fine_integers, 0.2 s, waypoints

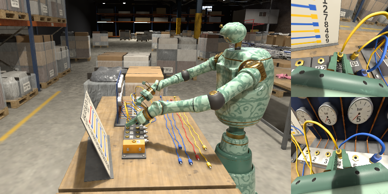R 691 -154 89, 78 29 -55, 35 -94 0, 15. L 734 229 90, 79 -27 -55, -31 -95 2, 15. Base. Camera 688 1447 610, -4 -96 -28, -100 4 1
69140,-15362,8949,-25855,-4648,-13922,1525,73362,22908,8966,25903,-3991,13981,1514,0,0,0

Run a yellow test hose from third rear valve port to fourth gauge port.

69081,-15339,7713,-25930,-4659,-13769,4,73398,22905,7725,25978,-4007,13882,18,-6,0,-2
